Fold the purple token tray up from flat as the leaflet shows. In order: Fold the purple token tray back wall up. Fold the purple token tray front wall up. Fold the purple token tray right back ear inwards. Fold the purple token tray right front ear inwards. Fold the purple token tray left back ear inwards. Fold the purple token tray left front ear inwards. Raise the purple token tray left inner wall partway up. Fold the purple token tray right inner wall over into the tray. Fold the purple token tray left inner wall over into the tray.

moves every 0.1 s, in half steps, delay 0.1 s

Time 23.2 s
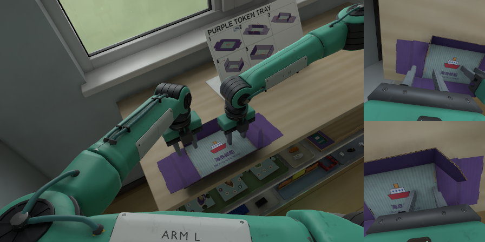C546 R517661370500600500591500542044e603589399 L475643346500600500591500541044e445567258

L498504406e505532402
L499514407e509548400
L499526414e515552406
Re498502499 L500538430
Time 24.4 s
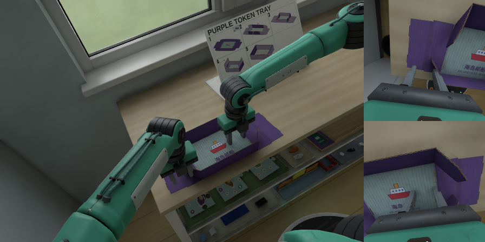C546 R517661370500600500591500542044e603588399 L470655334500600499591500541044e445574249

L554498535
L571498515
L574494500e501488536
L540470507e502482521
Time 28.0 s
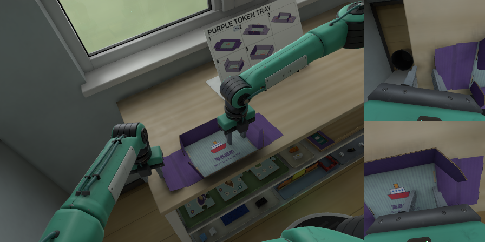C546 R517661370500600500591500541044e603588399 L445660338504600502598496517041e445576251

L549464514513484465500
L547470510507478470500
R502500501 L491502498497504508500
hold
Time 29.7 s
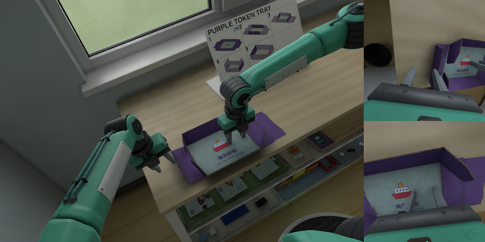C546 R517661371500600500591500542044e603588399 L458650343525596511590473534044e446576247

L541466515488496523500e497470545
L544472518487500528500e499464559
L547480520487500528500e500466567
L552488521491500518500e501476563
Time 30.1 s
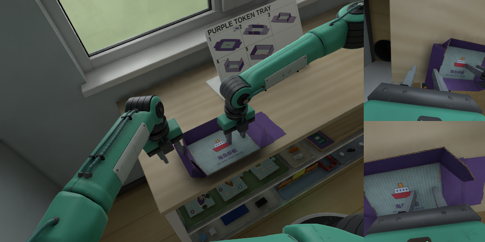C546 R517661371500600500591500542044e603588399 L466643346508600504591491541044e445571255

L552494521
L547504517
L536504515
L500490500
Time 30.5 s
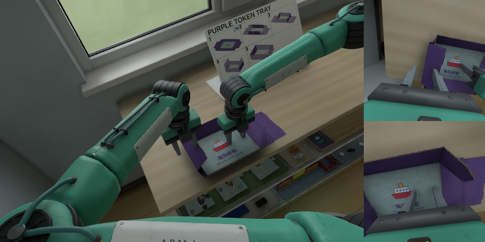C546 R517661371500600500591500542044e603588399 L476642350500600500591500541044e445567265

L464472485500506500500
L452460484500526500500
L465458497500548500500
L494468508502560501500e502490504
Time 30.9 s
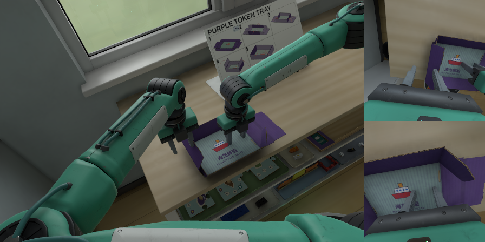C546 R517661371500600500591500542044e603588399 L472638349500600500594500534044e445567262

R503510500 L522486511500562503500e503484520
R503492500 L543496512499562502500
R509472502 L552500517500562500500
R541460515 L555510516500562500500
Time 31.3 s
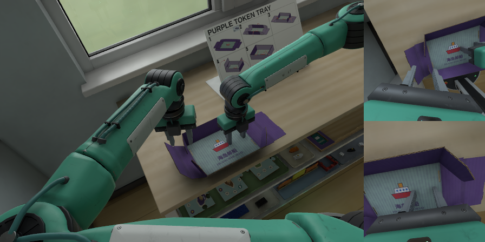C546 R517660371500600500591500542044e604587400 L475634352500600500599500485044e446565266

R576462529 L552522514500562500500
R596474539500504500500 L546534512500562500500
R599482538501510498500 L534542511502562501500e502508534
R600488539502516497500 L524552508502562501500e502512531
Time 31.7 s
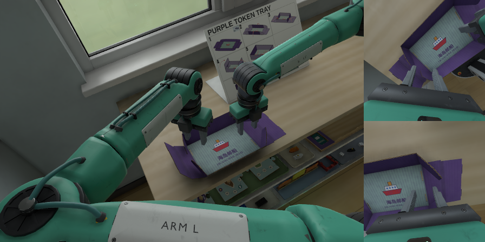C546 R529654376500600500591500541044e615583407 L484638354500600500585500448044e446566272

R600494537502520497500 L516554505500560500500e501516528
R601502538501522496500 L513556502500560500500e501520523
R599510534501522496500 L509554502500556500500e500522520
R584522528501522496500 L506548502502536501500e499520514
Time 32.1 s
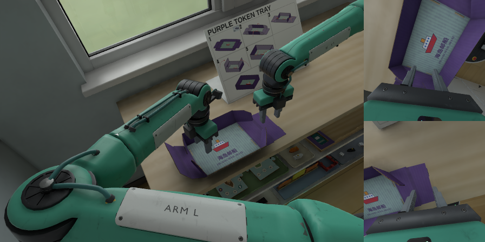C546 R550653384502600502596498528044e635580413 L488650356500600500555500416044e446568277

R563532519502522497500 L503540500e500516513
R533538509502514497500 L501524498e502510511
R507534500
R495522496
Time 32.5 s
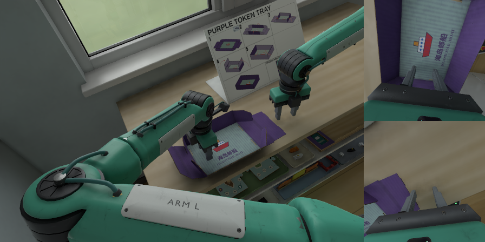C546 R563659388504600502599496514044e646582415 L488658356500600500540500409044e446572279

L503498500
hold
hold
hold
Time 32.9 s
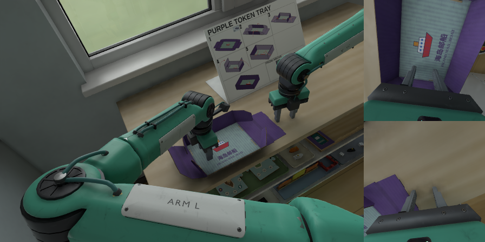C546 R563661388504600503599495514043e646584415 L488658356500600500541500409044e446572280

hold
L501498498
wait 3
R500504497 L500506500500500500540
R498504496 L500516503500500500540
R496504495 L500524503498500499540
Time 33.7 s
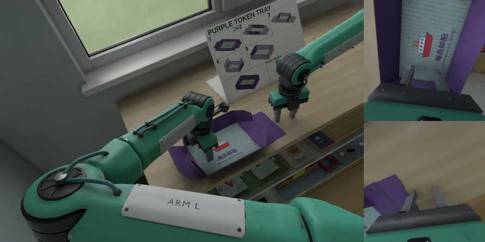C546 R562661388504600503599495514043e646584415 L488659356500600500541500409062e446572280

R496504492 L500526500500500500537
R490504490 L501516498
R486502489
R487496490
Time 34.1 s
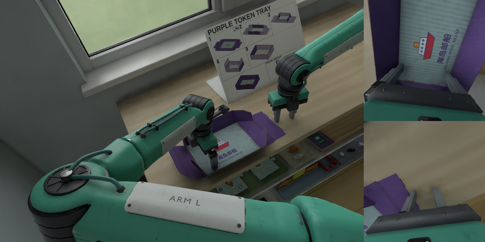C546 R561661388504600503599495514043e644584415 L488662357500600500541500409109e446573281

R490486493
R492476494
R489468492499500502500
R483464490
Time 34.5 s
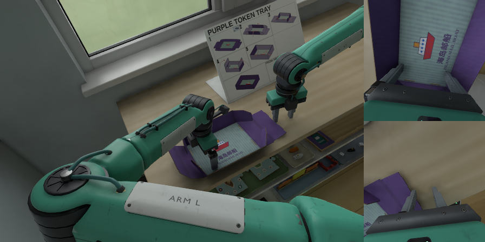C546 R560658387505600503599494514043e642583415 L488662357500600500541500409109e447573281

R483468490
R506508499
R529548511498500506500
R518544506
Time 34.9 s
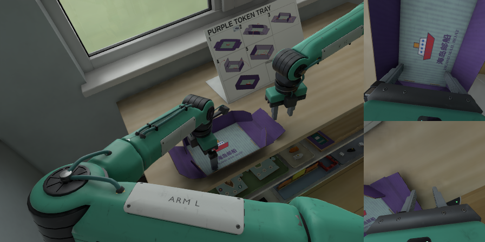C546 R560657387505600503599495513044e642581414 L488662357500600500541500409110e447573281

R491512496497498508500
R474484488492494517500
R473472490487492528500
R468464489487488535500
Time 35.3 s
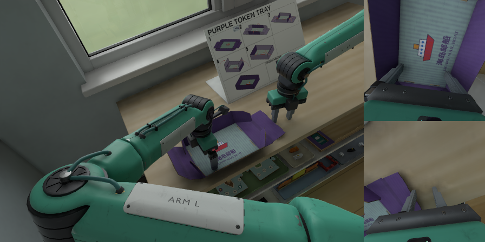C546 R559659386496600499599505516043e646585415 L488662357500600500541500409110e447573281

R461464486488482533500 L502510497501500498500
R462466484493478527500
R468470483498474519500
R475466477505476506500
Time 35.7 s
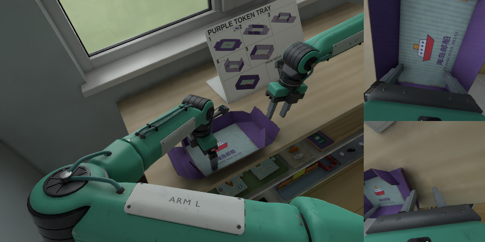C546 R551652384476596489592526528044e653587415 L488662357500600500541500409110e446573281

R479462467510480493500e450462497 Le500508503
R479462457510488487500
R476468452508496486500
R470478453504500488500
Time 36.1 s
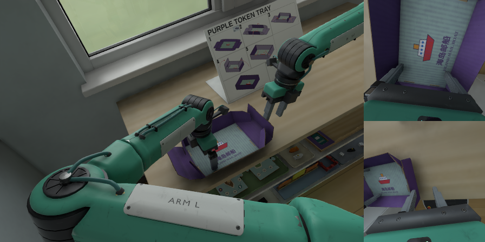C546 R546644376483598493590519540044e641580414 L488662357500600500541500409110e446574281

R467484458503500490500
R465494467
R471500479
R516504505
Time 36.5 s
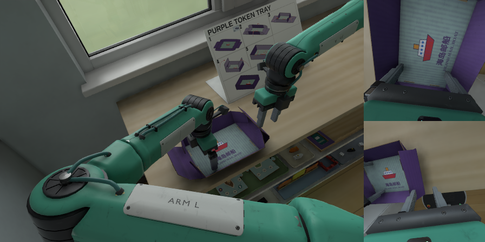C546 R539642369487599495591514540044e629578411 L488662356500600500540500409110e446574281

R569506528
R599516544
R598526543 L504506498
R569522531e576506509 L502480497
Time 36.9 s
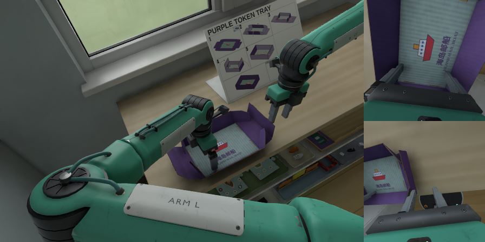C546 R553645375487599494590514540044e641579414 L488662356500600500540500409110e446574281

R540512517 L501446496
R518502506 L486410492e500464473
L470402483
L445432474
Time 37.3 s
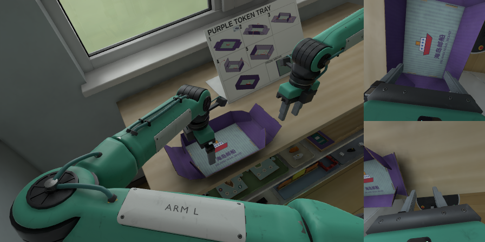C546 R560647378487599494590514540044e652580416 L486649355500600500541500409110e446570277

L428474466
L448512476
L480530490
L500524500
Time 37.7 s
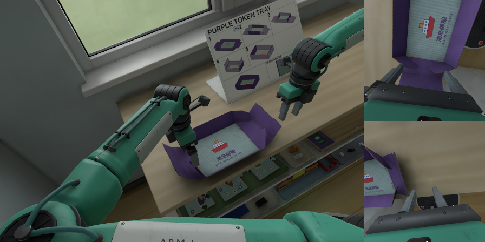C546 R560647378487599494590514540044e653580416 L475646350501600500541500409110e445570265

hold
L504508498
hold
R498500499 L504508498500500500492
R485512494499500504500 L507510500
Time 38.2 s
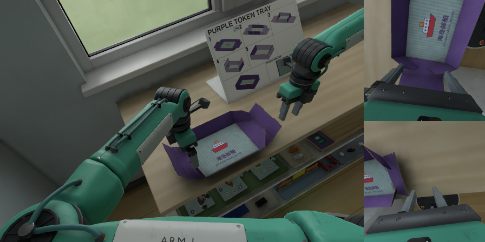C546 R560647378487599494590514540044e652580415 L475647351501600500540500409109e445570265

R468520486497500508500 L509514502
R459504482494500511500 L510512500500500500492
R455480479495500514500 L508514499
R451478476492500521500 L508512499498500499492
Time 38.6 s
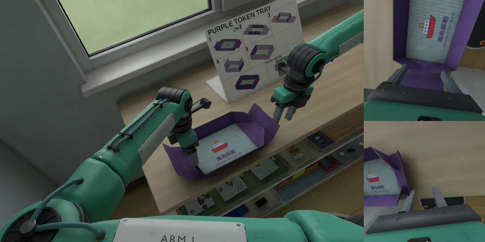C546 R553649376482598492590520540044e649583415 L475647351500600500540500409091e445570266

R447490473487500528500 L508512499
R448502476486500532500 L507510500500498500492
R452508477482500534500
R457512478476502532500 L507508500500500500492
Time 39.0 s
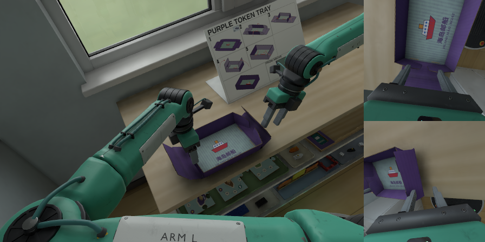C546 R542647371463591484584540537044e648588415 L476648351500600500541500409073e445571267

R463516480471502529500 L507510500
R477510488480502517500 L506508502500500500492
Re504512498 L504508501
L506506499500500500492
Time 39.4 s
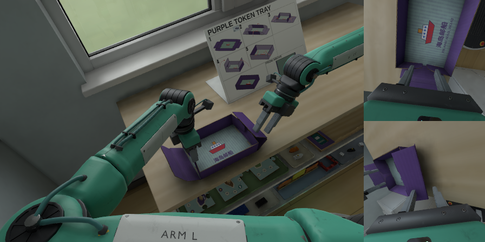C546 R536650367448581471576559528044e651601414 L477649351500600500541500409055e445571267

L506506499
L507506500
L507508500500500500497
hold
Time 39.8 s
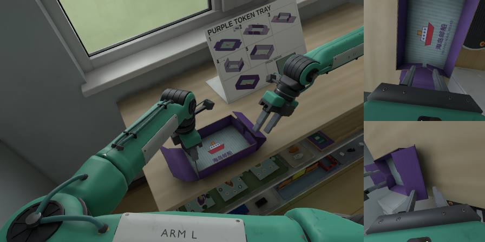C546 R536650367448581471576559528044e651600414 L478650352500600500541500409043e445571268

L504508501
L504510501e502498514
Le502496511
L501512498
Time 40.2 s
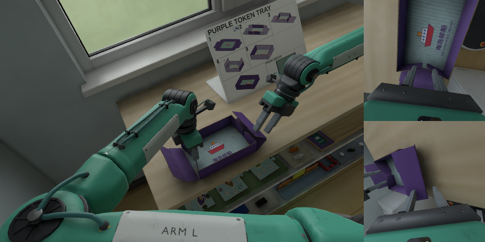C546 R536650367448581471576559528044e651600414 L478650352500600500541500409042e445571269

R501500498 L501512498
L501512498
hold
hold
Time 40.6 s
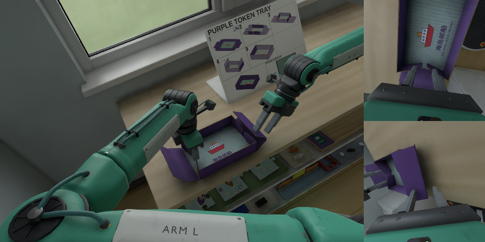C546 R536650367448581471576559528044e652600414 L478650352500600501541501409041e445570269

hold
R482502494494498498500
R464502491489498494500
R457498491485500486500
R463490490482498477500
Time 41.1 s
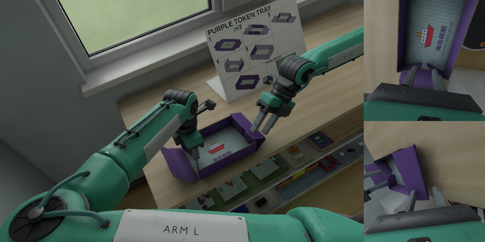C546 R533650366450580467577559527044e648601413 L479650352500600501541501409041e445570269

R467490488482494467500
R470496487482490457500
R477500488485486446500
R486502489490480440500
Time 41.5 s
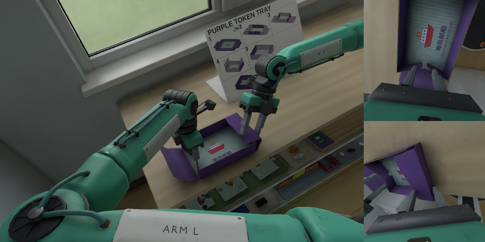C546 R525649364475585453589539523045e626598409 L479651352500600501541500409041e445570269

R493502492491472438500
R499500494491470441500
R501498496494480461500
hold
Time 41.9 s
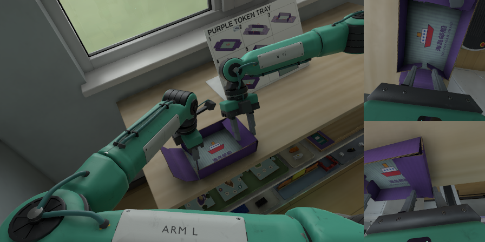C546 R523649363516583447593506537044e606595401 L479651352501600501541500409041e445570269

hold
R504500501
hold
hold
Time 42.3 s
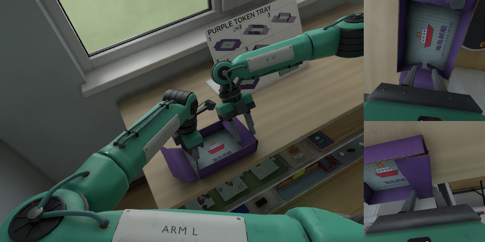C546 R523649362524581447591500540044e602595398 L479651352500600501541500409041e445570269

R504502501492500497492
R507506500485500494500
R509510502483500492500
R506512502486500495492
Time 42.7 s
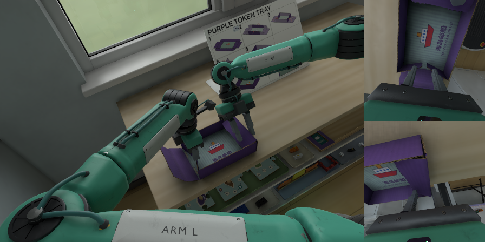C546 R524649363525578443591500540036e602597398 L479651352501600501541500409041e445570269

R506514502491500496500
R506514502492500497492
R508514503
R505512506498500499492
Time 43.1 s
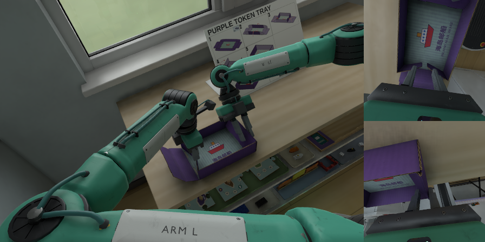C546 R525652363528572437591500541021e602601397 L478651352500600501541500409042e445570269

R505508506
R506506505502500501494
R509506504
R509504504502500501497
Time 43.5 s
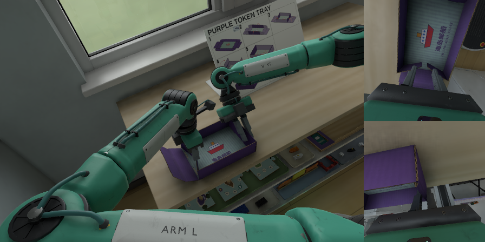C546 R526654364528571436591500541011e602602397 L478651352501600500541500409042e445570269

R508502503501500498500
R506502502501500498497 L500510497499500502500
R506504502
hold
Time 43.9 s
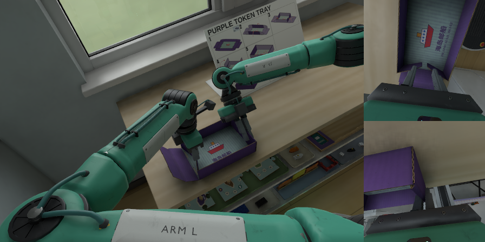C546 R526654364528571436591500540006e603602397 L478651352501600500541500409042e445570269

hold
R503498500500500500500 L503498500500500500500
hold
hold
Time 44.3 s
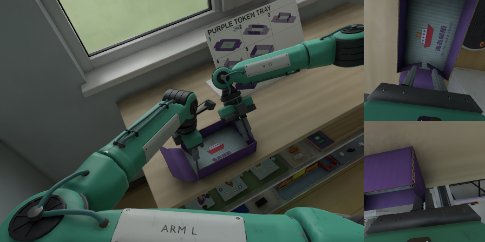C546 R526654364528571436591500541006e603602397 L478650352501600500541500409042e445570269

L501500498
hold
hold
R501510498500500500507
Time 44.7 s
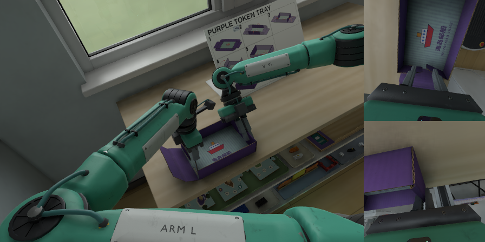C546 R526654364528571436591500541006e603602397 L478650352501600500541500409043e445570269

R501520498
R502526497
R502524497
R504522495
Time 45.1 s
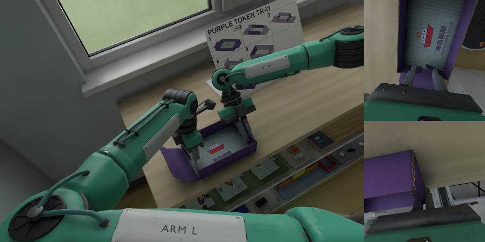C546 R526656364529572436591500541006e603603397 L479650352500600500541500409043e445570269

R505520494 L502498501
R503518492496500499507 L502482501
L500462500500496500500
L493450492498472499500
